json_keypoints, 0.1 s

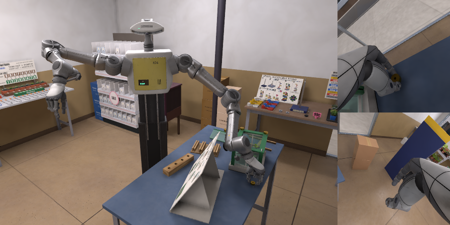R 521 -454 440, 0 0 -100, 98 -21 0, 21, tips 14 24 134, 17 77 136, 7 47 80, -11 43 71. L 633 538 18, -5 -8 -100, -55 -83 10, 8, tips 16 -33 134, 16 -68 136, 7 -47 75, -11 -43 66. Base. Camera 1614 0 851, -93 7 -37, 9 100 -2
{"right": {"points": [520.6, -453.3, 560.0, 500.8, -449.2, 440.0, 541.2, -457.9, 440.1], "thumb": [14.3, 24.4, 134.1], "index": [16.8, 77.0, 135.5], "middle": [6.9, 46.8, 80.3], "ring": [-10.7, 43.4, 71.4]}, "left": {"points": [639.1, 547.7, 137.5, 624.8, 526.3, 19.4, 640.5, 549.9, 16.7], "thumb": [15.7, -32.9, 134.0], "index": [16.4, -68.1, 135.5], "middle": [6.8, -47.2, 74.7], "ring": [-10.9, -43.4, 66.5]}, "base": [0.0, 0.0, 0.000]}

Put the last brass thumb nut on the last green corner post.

{"right": {"points": [520.6, -453.0, 560.1, 500.9, -449.1, 440.0, 541.1, -457.8, 440.2], "thumb": [13.9, 24.1, 134.1], "index": [16.4, 77.3, 135.5], "middle": [6.7, 46.9, 80.1]}, "left": {"points": [638.7, 547.3, 136.2, 626.4, 529.1, 17.8, 637.5, 545.7, 15.8], "thumb": [16.5, -46.8, 130.3], "index": [18.4, -54.1, 131.5], "middle": [6.8, -47.2, 71.7], "ring": [-10.9, -44.4, 63.5]}, "base": [0.1, 0.0, 0.000]}
